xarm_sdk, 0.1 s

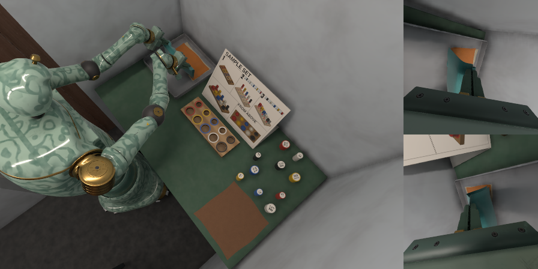R 684 25 134, 65 -10 -75, -74 11 -66, 2. L 707 220 135, 65 -8 -75, 74 -11 66, 2. Base. Camera 212 -571 1164, 23 25 -94, 71 -71 -1
right.set_servo_cartesian([684.2, 24.8, 134.0, -138.6, -0.5, -98.5])
right.set_gripper_position(17)
left.set_servo_cartesian([707.2, 220.3, 135.4, 138.7, -0.6, 82.1])
left.set_gripper_position(12)
base.move(0.0, 0.0, 0.0)

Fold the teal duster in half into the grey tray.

right.set_servo_cartesian([673.2, 25.5, 126.4, -140.0, -0.9, -98.5])
right.set_gripper_position(41)
left.set_servo_cartesian([695.7, 222.4, 127.7, 140.3, -0.7, 82.0])
left.set_gripper_position(0)
